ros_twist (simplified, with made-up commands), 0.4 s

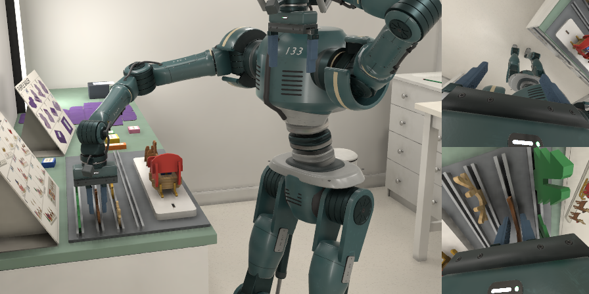R 555 -226 40, 0 0 -100, 91 -41 0, 22. L 237 166 431, 0 0 -100, 0 -100 0, 110. Base. Camera 1205 1122 620, -60 -75 -27, -78 62 -1

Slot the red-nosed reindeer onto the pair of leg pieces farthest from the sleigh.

right_twist: {linear: {x: 0.001, y: 0.001, z: -0.005}, angular: {x: 0.00, y: 0.01, z: 0.00}}
right_gripper: {position: 0.000}
left_twist: {linear: {x: 0.000, y: 0.000, z: 0.000}, angular: {x: 0.00, y: 0.00, z: 0.00}}
left_gripper: {position: 0.110}
cmd_vel: {linear: {x: 0.000, y: 0.000}, angular: {z: 0.000}}
